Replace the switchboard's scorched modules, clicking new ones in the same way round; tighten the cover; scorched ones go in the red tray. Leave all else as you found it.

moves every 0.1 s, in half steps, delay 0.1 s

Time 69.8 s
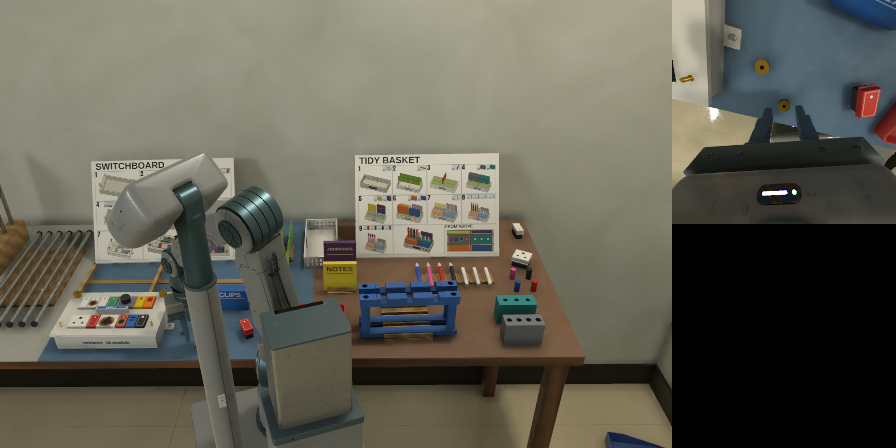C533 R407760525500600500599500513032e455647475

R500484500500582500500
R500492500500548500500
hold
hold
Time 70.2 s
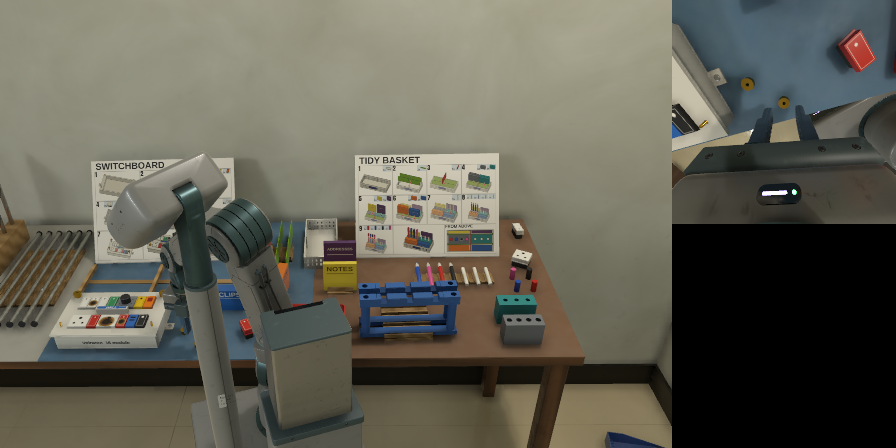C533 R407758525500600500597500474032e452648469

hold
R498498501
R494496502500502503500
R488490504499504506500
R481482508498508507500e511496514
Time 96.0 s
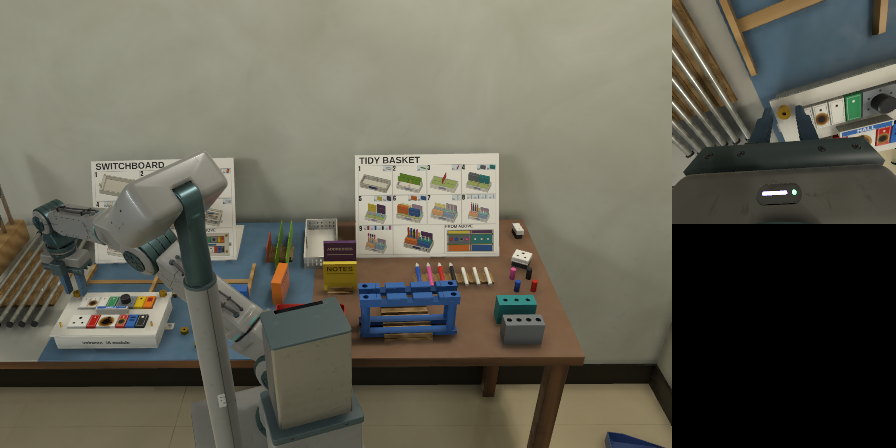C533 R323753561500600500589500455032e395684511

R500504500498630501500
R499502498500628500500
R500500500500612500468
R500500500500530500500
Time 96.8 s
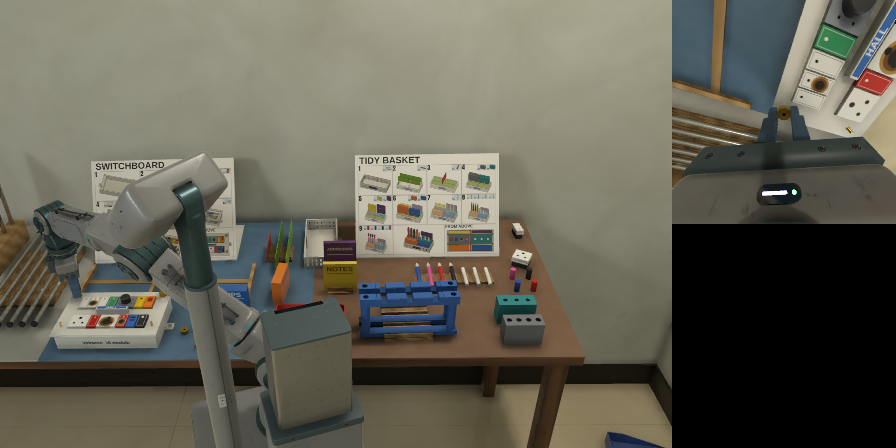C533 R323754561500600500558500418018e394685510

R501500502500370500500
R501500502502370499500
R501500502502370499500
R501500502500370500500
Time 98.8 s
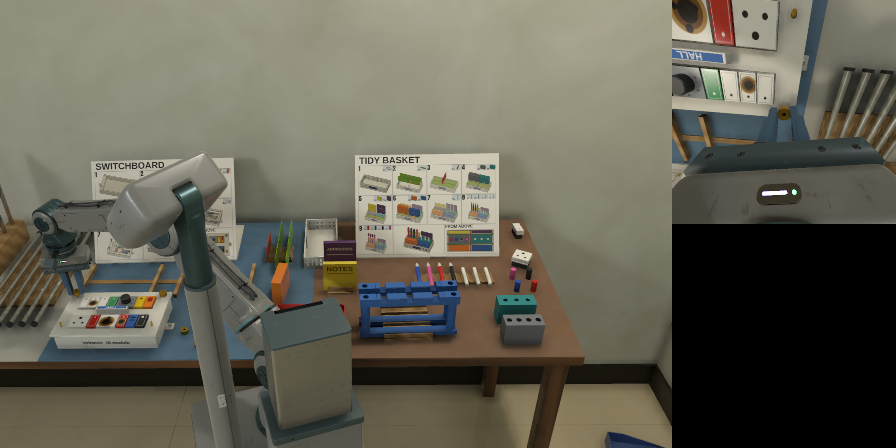C533 R323753561500600500407500463017e405685530

hold
R503498503
hold
hold
R503486503
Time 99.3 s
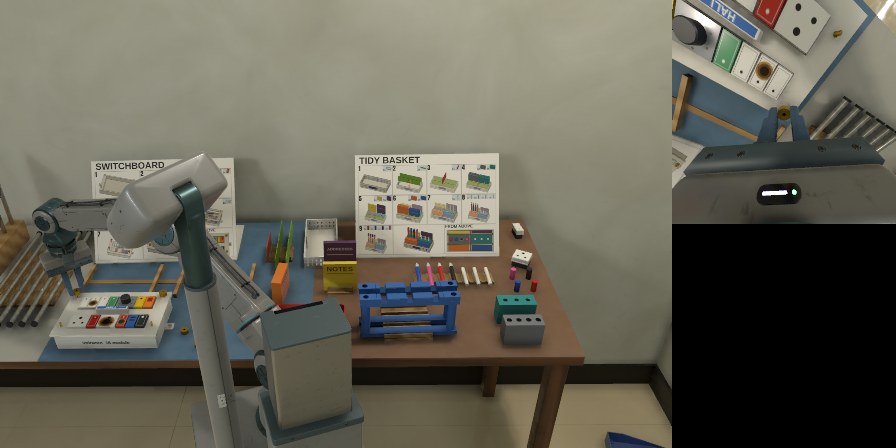C533 R323752561499600499419499441017e406685531

R508472501500506500500
R538462493500524500500
R572462481500546500500
R607472470500576500500
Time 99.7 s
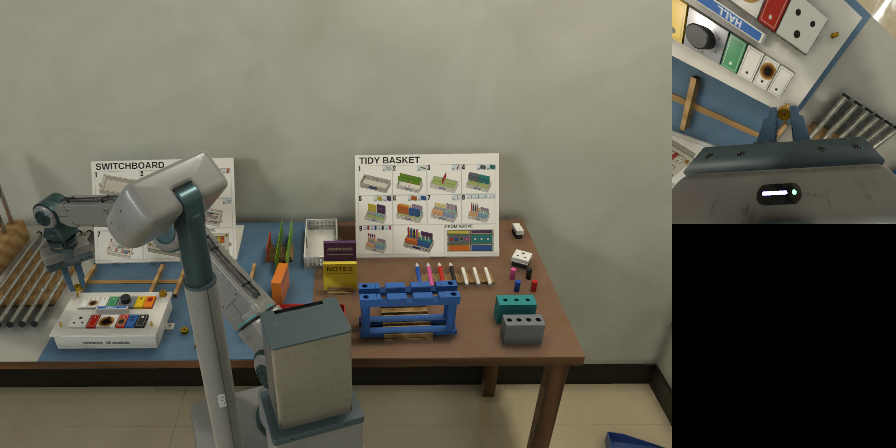C533 R327747560500600500414499449017e412677529

R625486463500602500500
R634498462499618498500
R635500460499622498500
R636500462499622498500
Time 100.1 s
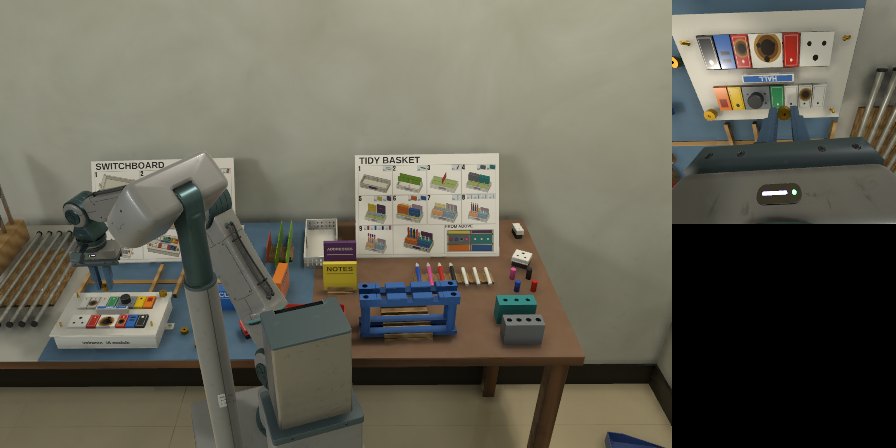C533 R352745553499600500401499517017e432659516

R637500459500622500500
R635500460497622500500
R635500460497622500500
R636504462499622498500
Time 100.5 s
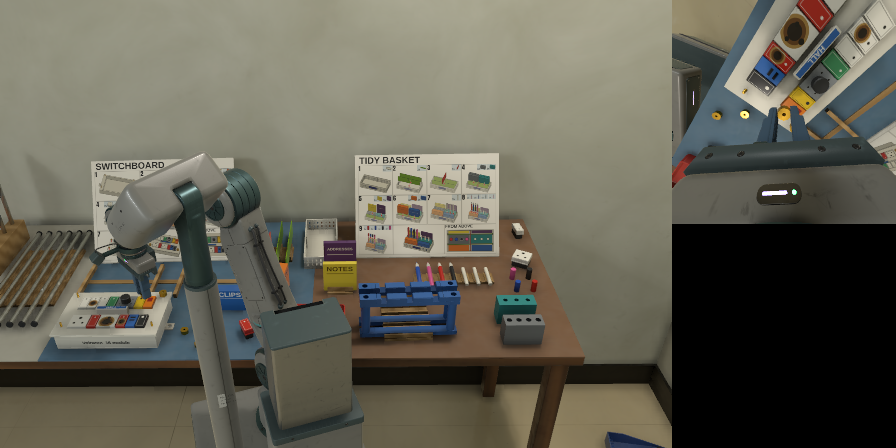C533 R379745545499600500448499585017e449649499

R632514463499622498500
R610546468499618498500
R584578476499610498500
R548592487499586498500
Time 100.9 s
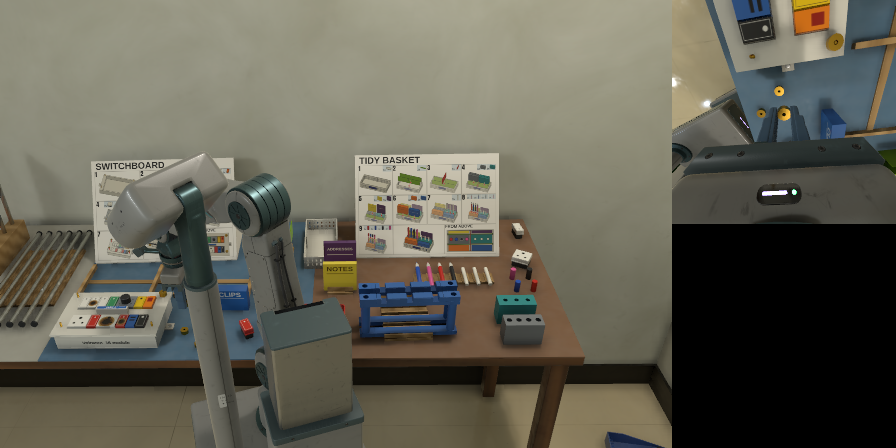C533 R403751538499600500527500596017e460646488

R519584495499560498500
R502562499500530500500
R497540500
R500518500
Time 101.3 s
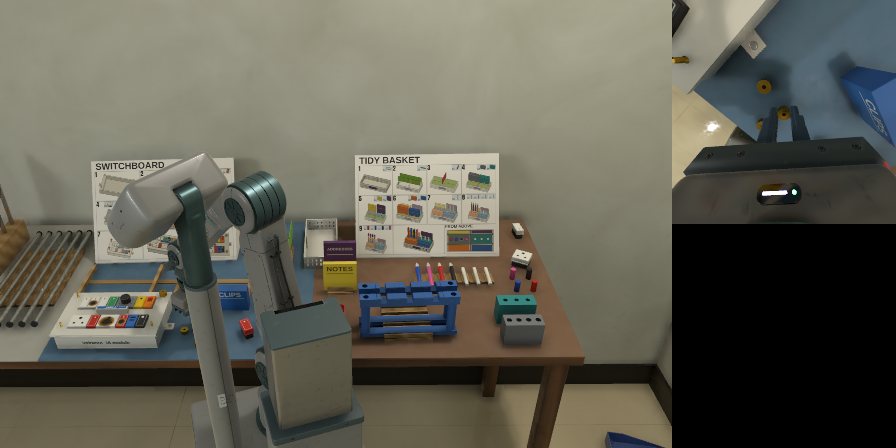C533 R407766536500600500560500580017e455647494

R500506500500500500515
hold
hold
hold
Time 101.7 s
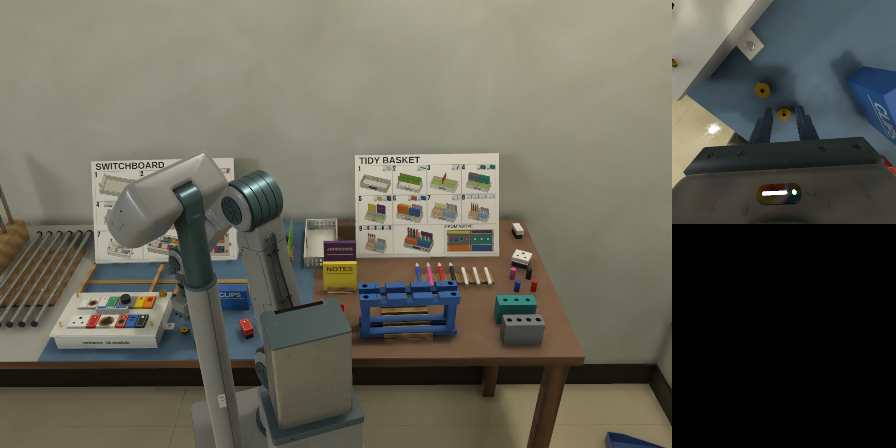C533 R407767536500600500560500580032e455647495

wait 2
R500488500
R500474500500504500500
R500456503500524500500
R498444504500552500500
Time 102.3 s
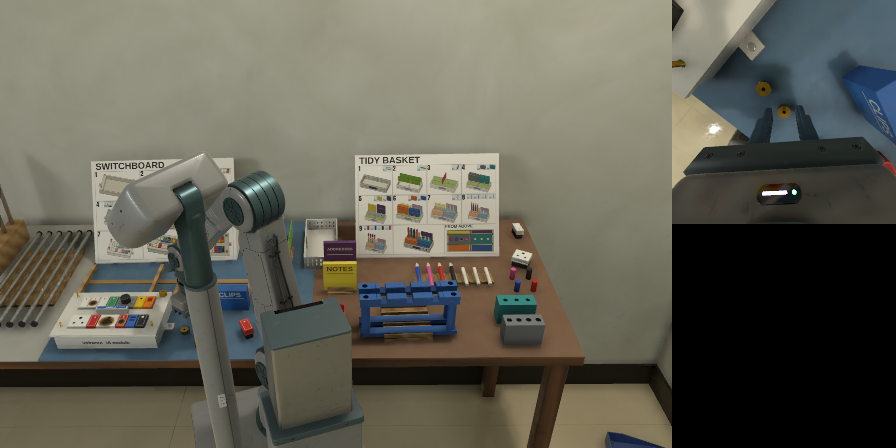C533 R407763536500600500565500576032e457646492

R489440509500582500500
R483444514500604500500
R472454523500614500500
R465464530498618501500
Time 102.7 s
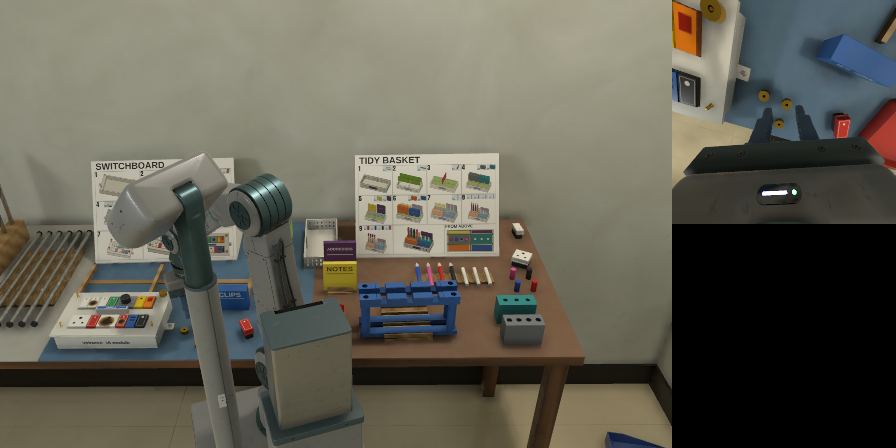C533 R404752539500600500598500521032e459646489

R458476534498618501500
R456486538500618500500
R453494538500616500500
R453498541500618500500
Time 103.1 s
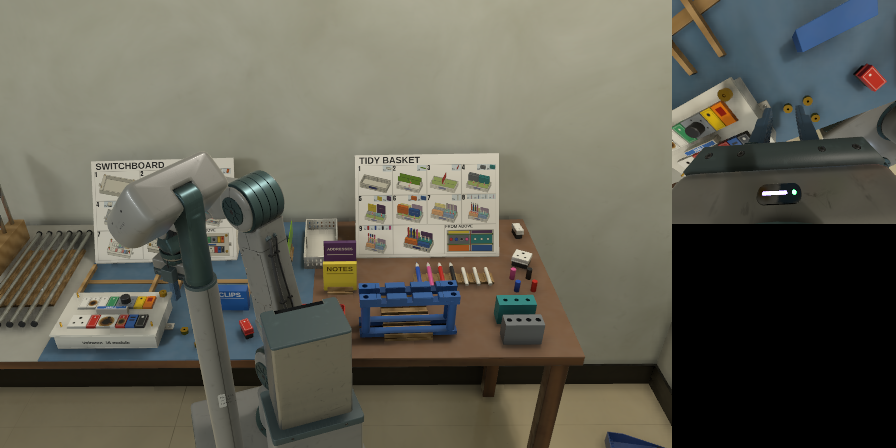C533 R395748547500600500583500444032e454647496

R453500541500618500500
R452500539500618500500
R452500539501616502500
R453500538501614502500
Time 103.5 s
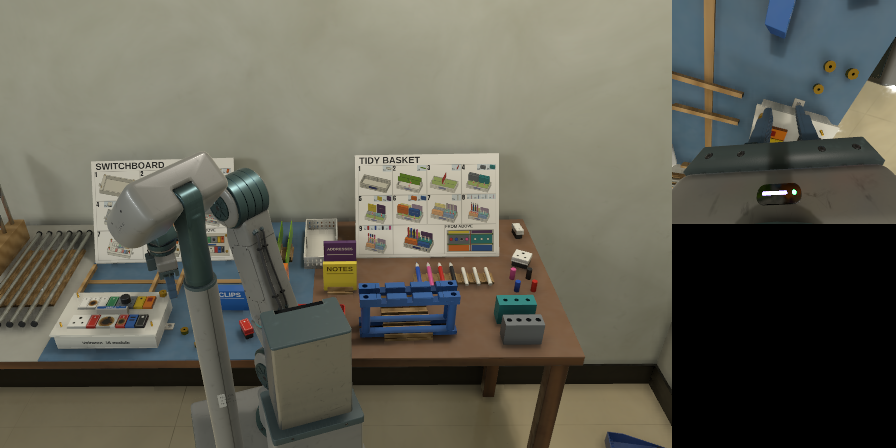C533 R386748555500600499517499401032e446650503

R462500533500596500500
R473500524500574500500
R484500513500542500500
hold
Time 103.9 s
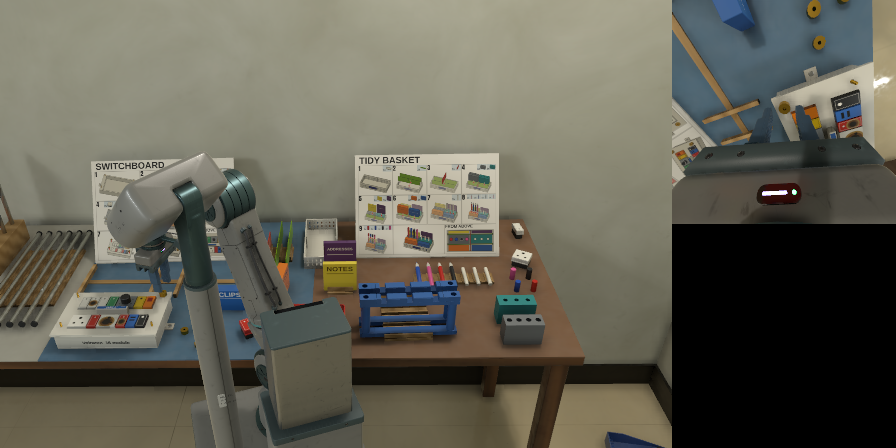C533 R380748560500600499464499407032e440653507

hold
hold
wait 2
R502512499501510502500
R500524497503518500500e488502494
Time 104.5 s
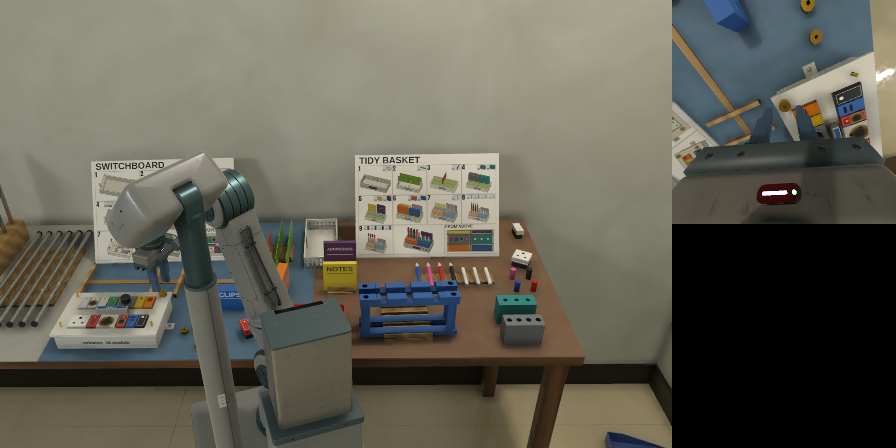C533 R379748560500600499463499407032e440653507

R500530497500516500500
R499528498
R501520502
R500508500500490500467
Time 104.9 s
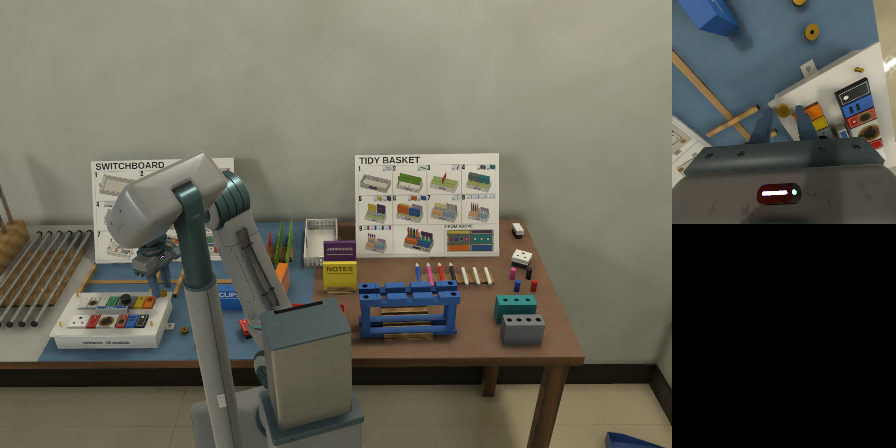C533 R380754559500600500455499411032e437653507

R500500500502450499500
R500498500502404499500
R500498500500376500500
R500498500500370500500
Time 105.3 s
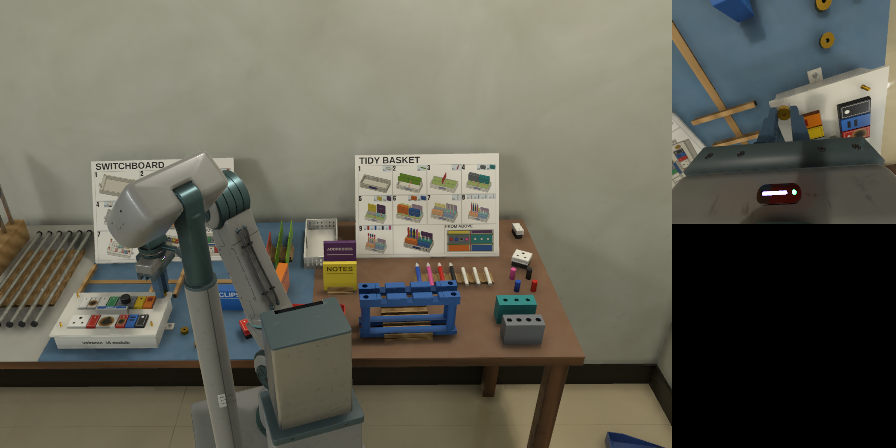C533 R379754559500600500496500400017e438654509

R501498502500370500500
R501498502500370500500
R501498502502370499500
R501500502502370499500
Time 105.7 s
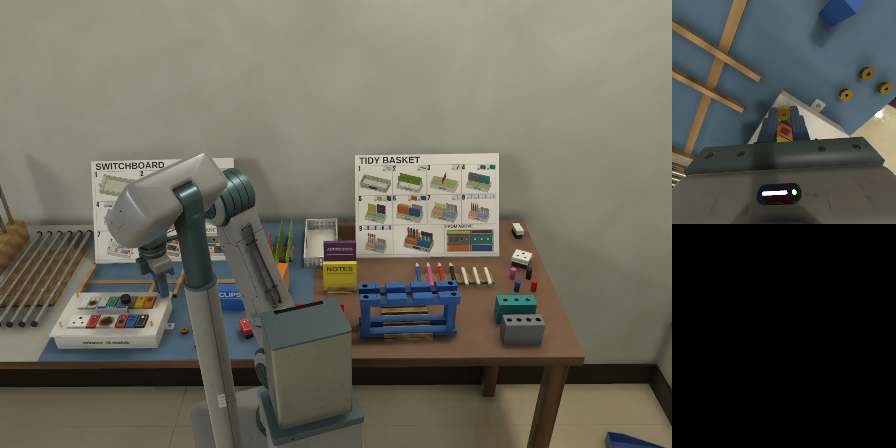C533 R379754559499600500576500435017e440654511

R501500502502372499500
R501500502500372500500
R501500502502370499500
R501500502502370499500
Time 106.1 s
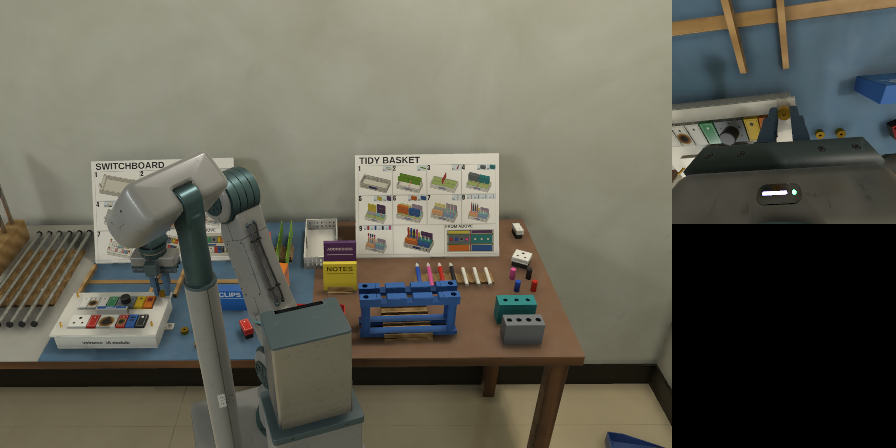C533 R379754559499600500598501517017e443654514

R501500502500370497500
R501500502500370497500e516506523
R501500502500370497500
R501500502502370499500
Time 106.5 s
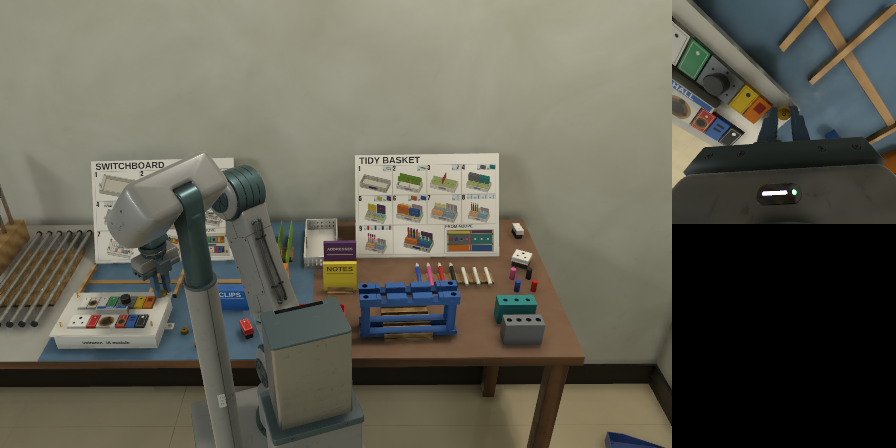C533 R379754559500600500548500588017e446655518

R501500502502370499500
R501500502502370499500
R501500502502370499500
R501500502502370499500
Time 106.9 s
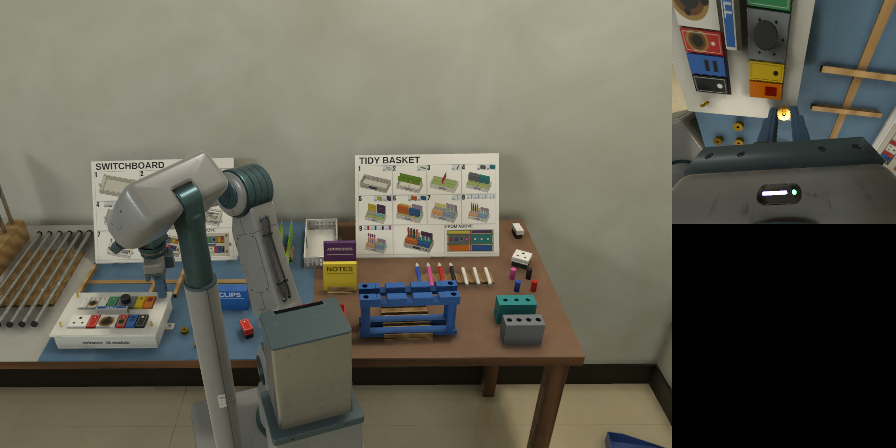C533 R379754559500600500461500592017e449656522

R501500502502372499500
R501500502502372499500
R501500502502370499500e523514538
R501502502502370499500
